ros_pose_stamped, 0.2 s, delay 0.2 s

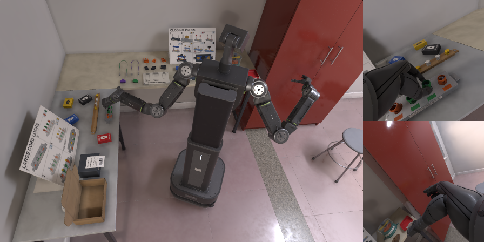R 345 -460 367, 66 68 -32, 71 -70 1, 81, tips 13 -10 103, 18 89 104, 3 90 105, -11 90 102, -24 88 86. L -42 742 47, 29 14 -95, 40 -92 -2, 3, tips 14 -28 104, 13 -51 105, 5 -37 56, -9 -35 50, -18 -34 45. Base. Camera -1031 -50 1309, 63 15 -77, 30 -95 6
right_pose: {position: {x: 0.3451, y: -0.4597, z: 0.3666}, orientation: {x: -0.748, y: -0.317, z: -0.538, w: 0.223}}
right_gripper: {position: 0.0806}
right_thumb: {thumb_x: 0.0125, thumb_y: -0.0104, thumb_z: 0.1033}
right_index: {index_x: 0.0178, index_y: 0.0890, index_z: 0.1043}
right_middle: {middle_x: 0.0033, middle_y: 0.0896, middle_z: 0.1053}
right_ring: {ring_x: -0.0106, ring_y: 0.0899, ring_z: 0.1022}
right_little: {little_x: -0.0237, little_y: 0.0879, little_z: 0.0858}
left_pose: {position: {x: -0.0423, y: 0.7425, z: 0.0465}, orientation: {x: -0.967, y: -0.199, z: -0.156, w: 0.040}}
left_gripper: {position: 0.0029}
left_thumb: {thumb_x: 0.0136, thumb_y: -0.0284, thumb_z: 0.1038}
left_index: {index_x: 0.0131, index_y: -0.0507, index_z: 0.1046}
left_middle: {middle_x: 0.0052, middle_y: -0.0371, middle_z: 0.0565}
left_ring: {ring_x: -0.0085, ring_y: -0.0352, ring_z: 0.0499}
left_little: {little_x: -0.0184, little_y: -0.0344, little_z: 0.0453}
base: {forward: 0.0000, left: 0.0000, turn_left: 0.000}

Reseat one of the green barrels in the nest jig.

right_pose: {position: {x: 0.3451, y: -0.4597, z: 0.3666}, orientation: {x: -0.748, y: -0.318, z: -0.538, w: 0.223}}
left_pose: {position: {x: -0.0405, y: 0.7434, z: 0.0411}, orientation: {x: -0.963, y: -0.199, z: -0.174, w: 0.049}}
left_gripper: {position: 0.0000}
left_thumb: {thumb_x: 0.0139, thumb_y: -0.0320, thumb_z: 0.1030}
left_index: {index_x: 0.0137, index_y: -0.0475, index_z: 0.1038}
left_middle: {middle_x: 0.0050, middle_y: -0.0372, middle_z: 0.0562}
left_ring: {ring_x: -0.0090, ring_y: -0.0352, ring_z: 0.0491}
left_little: {little_x: -0.0175, little_y: -0.0347, little_z: 0.0448}
